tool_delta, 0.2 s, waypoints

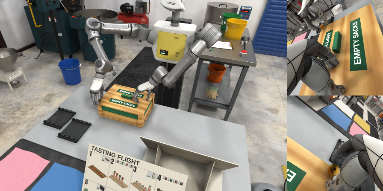R -274 786 989, -1 100 1, -32 0 -95, 46, tips 13 20 134, 25 82 135, 7 82 135, -11 43 71. L 11 789 1016, -1 100 0, 99 1 12, 50, tips 13 -18 134, 25 -84 135, 7 -83 135, -11 -84 131. Base. Camera 918, 1 60 80, 100 -2 0

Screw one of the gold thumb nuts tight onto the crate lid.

R499502500499501468500t500499500i500500500m500501500r500500500 L500500503501500500499t500499500i500500500m500500500r500501500 B500500500
